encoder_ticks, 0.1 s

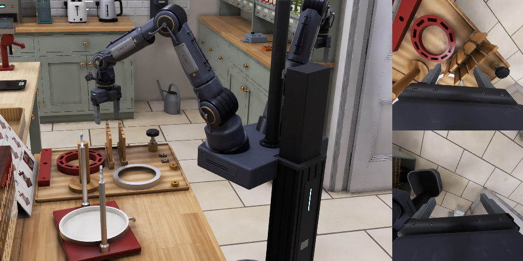R joints 51 -5 -13 90 -10 76 -63, 183 -567 1166, 0 0 -100, 0 -100 0, 110. L joints 4 22 -27 93 -9 58 -17, 430 420 1043, 0 0 -100, 11 -99 0, 80. Torso joints 590. Base. Camera -1135 1437 1704, 68 -64 -36, -68 -73 3
2625,1997,1902,3076,1934,2915,1333,110,2089,2299,1743,3105,1944,2710,1854,80,590,0,0,2048

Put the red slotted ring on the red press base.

2625,1997,1902,3076,1934,2915,1333,110,2179,2368,1751,3018,1987,2706,1774,80,590,0,0,2048
